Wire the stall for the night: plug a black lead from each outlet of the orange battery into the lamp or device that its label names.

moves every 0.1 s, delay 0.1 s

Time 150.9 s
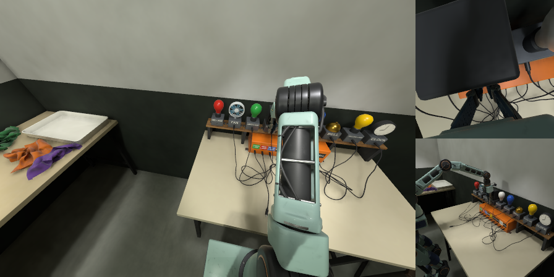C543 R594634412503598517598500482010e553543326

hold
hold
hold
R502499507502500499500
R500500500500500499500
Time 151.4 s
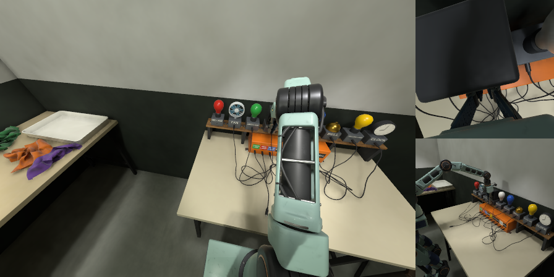C543 R594634413502598517598501483010e553544326

R500500498
R500500498500500500515
hold
hold
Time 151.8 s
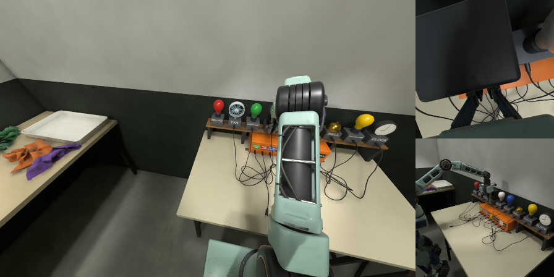C544 R594634412503598517598500483011e552542324

hold
R500500500500501500500
R500494498500505500500
R499488495500511500500
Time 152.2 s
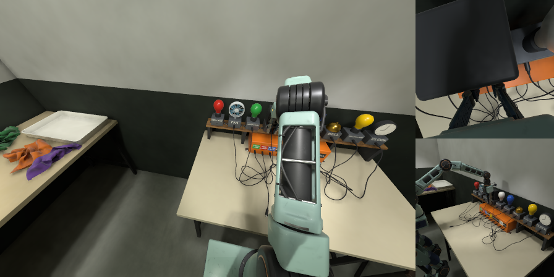C543 R594634411503599517598500482025e552542324

R497485487500520500500
R495485478500529500500
R494489468499534499500
R493494461499536499500
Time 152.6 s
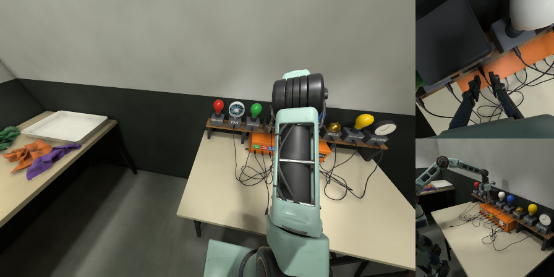C544 R593628406507598516589501454025e546536320

R491498456499537500500
R491500455500537500500
R491503455500537500500e472488484
R489505454499538500500
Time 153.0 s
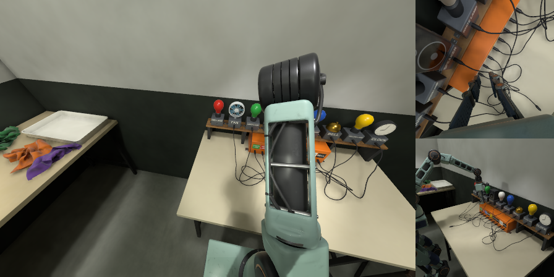C543 R589626387515598509552500414025e534526312

R489506455499537500500
R490508456499537500500
R489510457498538500500
R488513458498537500500
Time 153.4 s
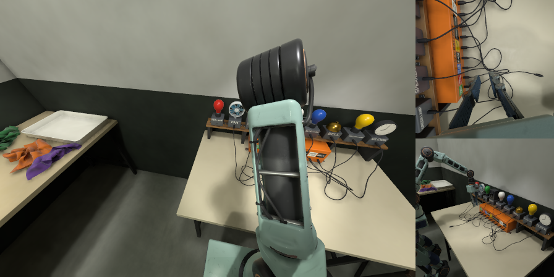C543 R585629367517599501497501400025e524522305

R487515458499537500500
R488516458499537500500
R488517459499537501500e484504499
R487517459500537501500e484505500
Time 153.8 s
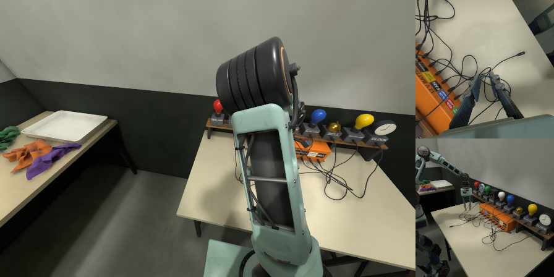C543 R580635348514599490443500418025e516522302

R487517459500537500500e486504499
R487517458499537500500
R488517459499537500500
R488517460499537500500
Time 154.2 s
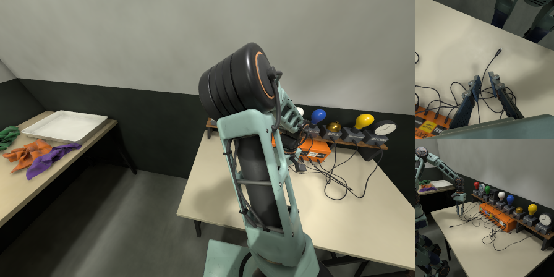C543 R575642332507599485411500455025e510523301

R488518464499536500500
R490519470499534501500
R493518478500530501500
R496516486500524500500
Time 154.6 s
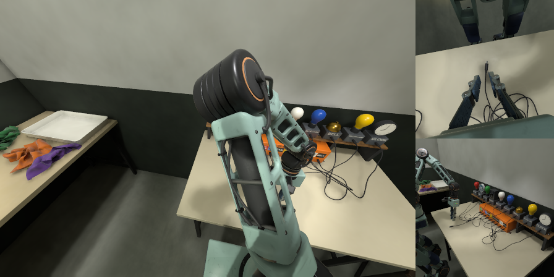C543 R570651314497599483401499515025e509526304

R498513494500517500500
R499509499499510500500
R500504500499505500500
hold
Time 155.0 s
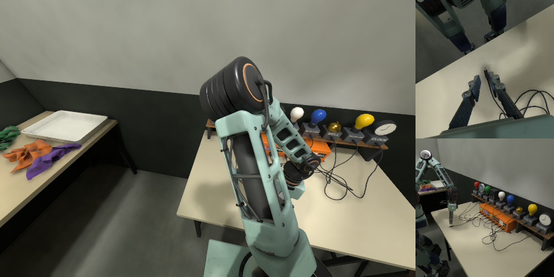C543 R569656310492599485409499541025e510529309

R500500500
hold
hold
R499504501
R499510502
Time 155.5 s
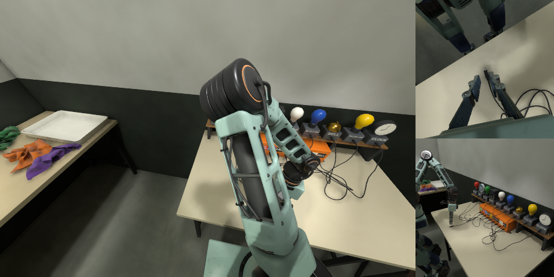C543 R569657310492598485410499544025e511530309

R499516503500500499500
R498520504
R498519503
R500516501
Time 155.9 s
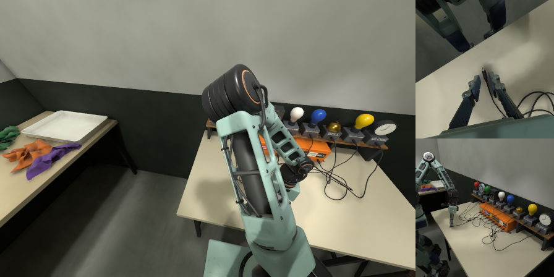C543 R568664311492598485410500544025e511533313

R500511500
R500507500500500500474
R500504500
hold
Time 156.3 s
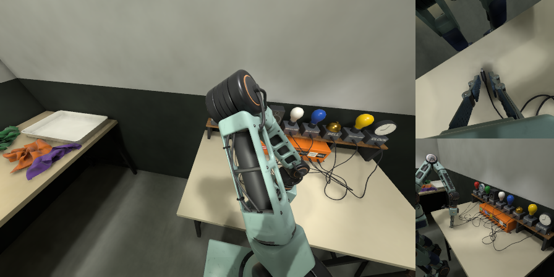C543 R568668312492599485410500544025e513536317

hold
hold
hold
hold
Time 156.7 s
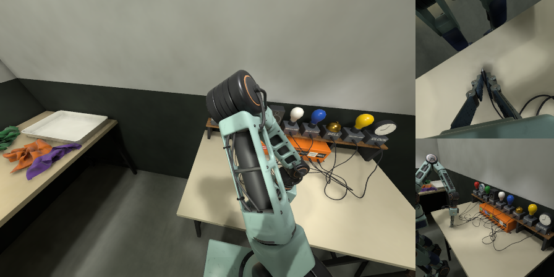C543 R568668312492598485410500543010e513536317

hold
R499495500500495500500
R499487501500488500500e490491489
R495477507500479500500
